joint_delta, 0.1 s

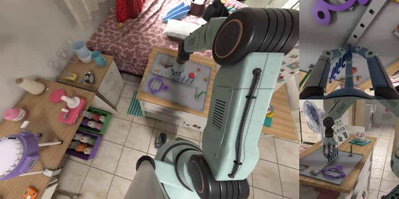R joints -16 39 92 -3 41 24, 508 155 68, 0 0 -100, 100 -9 0, 6, tips 0 -10 147, 11 6 147, -9 5 147. Torso joints 280. Base. Camera 26 225 704, 35 10 -93, 26 -96 0

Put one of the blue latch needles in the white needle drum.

R500499500500501500494t500501500i500499500m502499499
